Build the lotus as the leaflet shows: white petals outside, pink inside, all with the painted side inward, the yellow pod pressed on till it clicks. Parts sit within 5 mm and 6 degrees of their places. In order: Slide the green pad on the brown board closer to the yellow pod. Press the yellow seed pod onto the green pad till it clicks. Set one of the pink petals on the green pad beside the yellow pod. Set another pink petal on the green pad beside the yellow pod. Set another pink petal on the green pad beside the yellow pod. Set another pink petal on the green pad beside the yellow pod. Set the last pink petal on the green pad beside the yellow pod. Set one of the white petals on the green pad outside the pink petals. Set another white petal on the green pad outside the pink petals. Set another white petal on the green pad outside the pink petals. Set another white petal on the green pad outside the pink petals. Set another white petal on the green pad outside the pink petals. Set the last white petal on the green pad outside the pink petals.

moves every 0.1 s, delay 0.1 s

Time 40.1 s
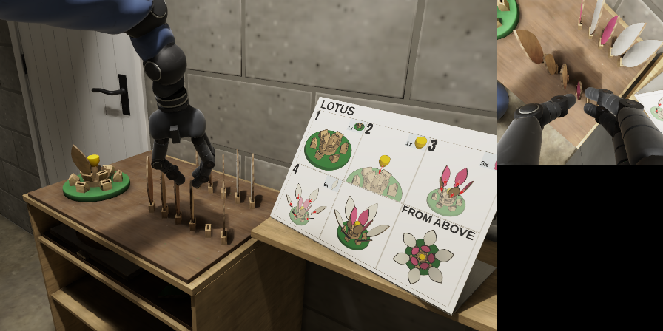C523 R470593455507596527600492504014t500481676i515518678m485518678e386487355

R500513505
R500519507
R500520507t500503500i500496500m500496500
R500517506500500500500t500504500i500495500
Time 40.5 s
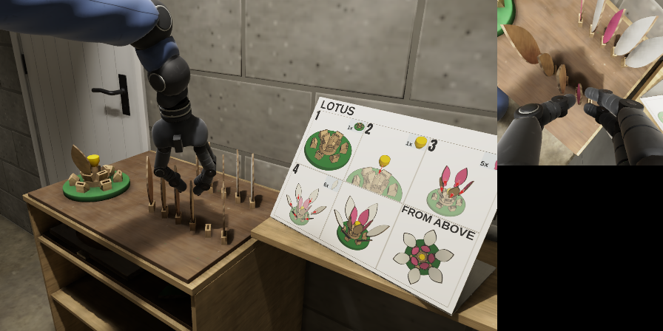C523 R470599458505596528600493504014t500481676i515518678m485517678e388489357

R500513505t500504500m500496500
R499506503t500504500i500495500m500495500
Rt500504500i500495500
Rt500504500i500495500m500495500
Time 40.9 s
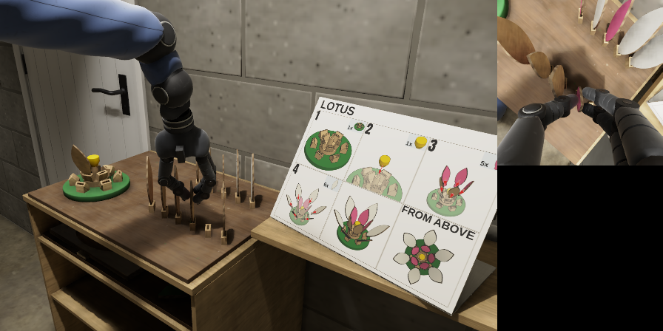C523 R471604459505596528600493504003t500486676i515512678m485512678e390493359

Rt500499500i500499500m500499500
Rt500509496i500493497m500493497
Rt500518490i500486493m500487493
Rt500525487i500481491m500482491
Ri500482491
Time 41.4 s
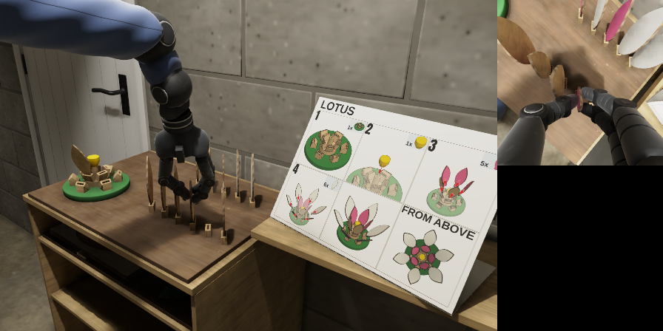C523 R471604459505596528600493504000t500489675i515509678m485509677e389493359

R499498500
R498498499m500482492
hold
hold
hold
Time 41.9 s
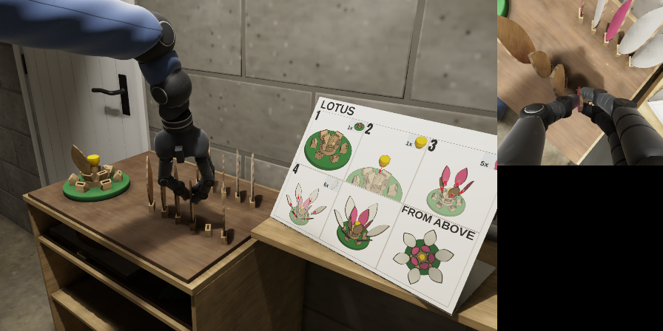C523 R470604459505596528600493504000t500489675i515509677m485510677e389493358

R499490501500500500500
R499480501
R499468502500499500500
R499458505500496499500
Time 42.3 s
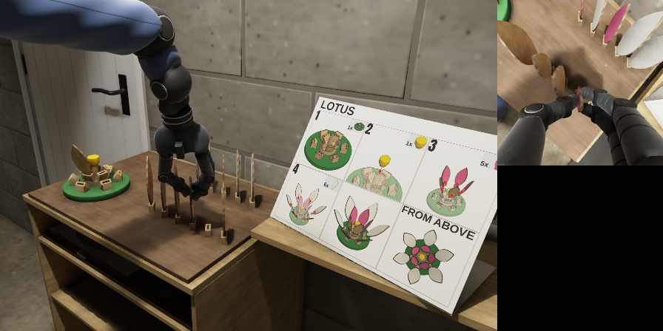C523 R471600459505596528600493504000t500489675i515509677m485510677e389491358

R497450513498487496500
R495445522497478493500
R489449529495470492500
R483456531494465490500
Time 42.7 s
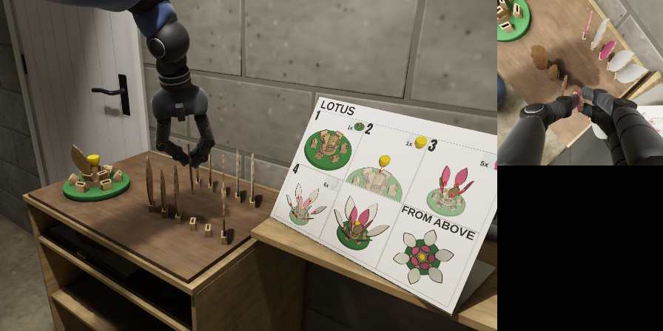C523 R470581463506596527597488521000t500489675i515509677m485509677e387479362

R477466532493464490500
R473472530493463490500
R469479529492463491500
R467483528491463492500
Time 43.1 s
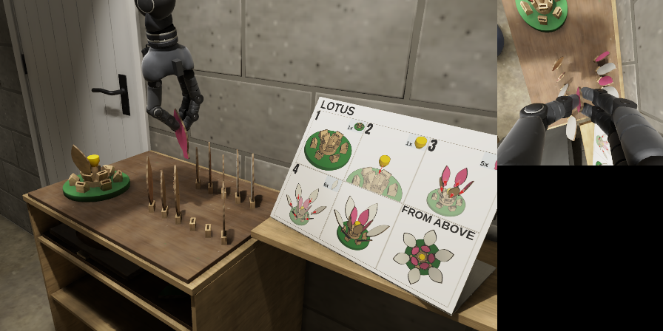C523 R462566476507598521571480568000t500489675i515509677m485509677e385461373

R464487527491463493500
R461490526491463493500
R458492525490463494500
R457495524489464494500
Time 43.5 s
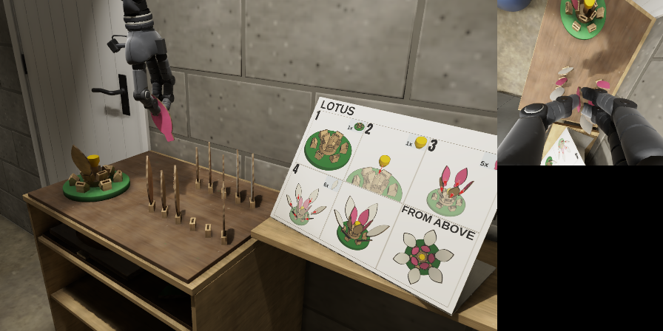C523 R447561487510599512523486596000t500489675i515509677m485509677e381448383

R455498523488464495500
R453501522488464497500
R451503522487464498500
R449506521487464498500
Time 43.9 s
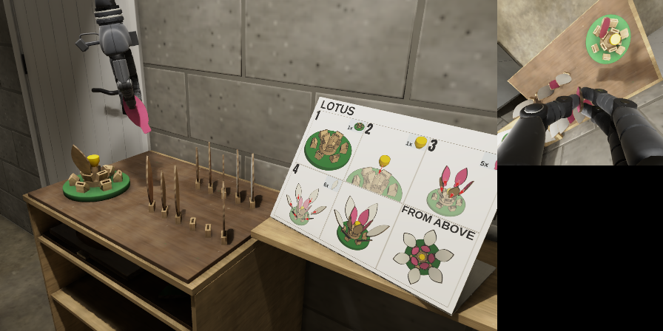C523 R429560496514599501469503595000t500489675i515509677m485509677e377437398

R446509521486463499500
R445513519486464501500
R444517519485465502500
R444521518484466503500e505507556
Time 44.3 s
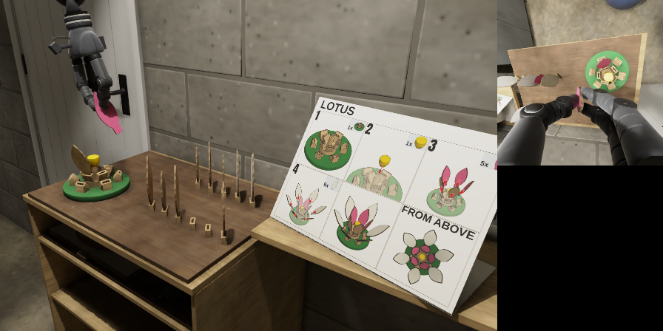C523 R407564505518598490426520564000t500489675i515509677m485509677e374430416

R449525516485469503500e508515555
R455529513487473504500
R464531509489478503500
R475533506491483503500
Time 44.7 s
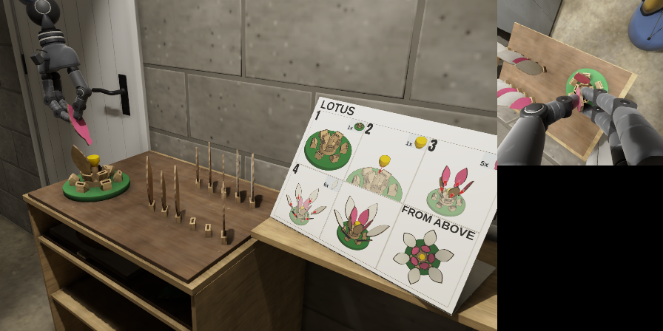C523 R384577512522595477405526515000t500489675i515509677m485509677e375434444

R487530504495490502500
R497524501498496501500
R501514499500499501500
R501504499
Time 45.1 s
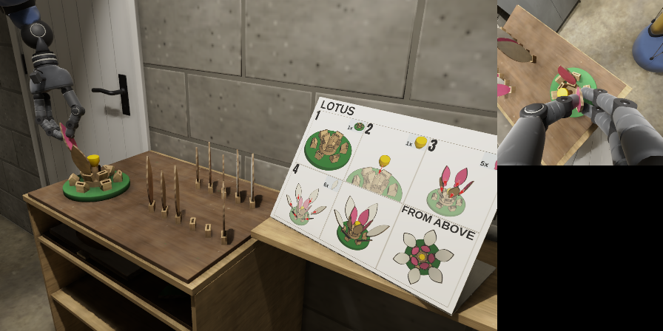C523 R380589514524593472403525500000t500489675i515509677m485509677e377441452

hold
hold
hold
hold
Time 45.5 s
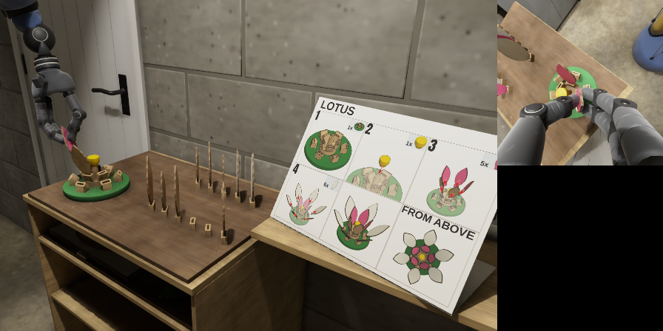C523 R380589514523593473403524500000t500489675i515509677m485509677e378441452

hold
R500499497
hold
hold
hold
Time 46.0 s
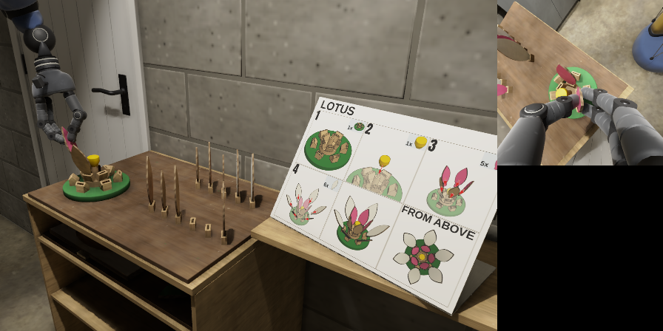C523 R380590513523593473403524500000t500489675i515509677m485509677e378441452

R499499498
R500500497501501501500
R500501497501502501500
R501502497
R501503498
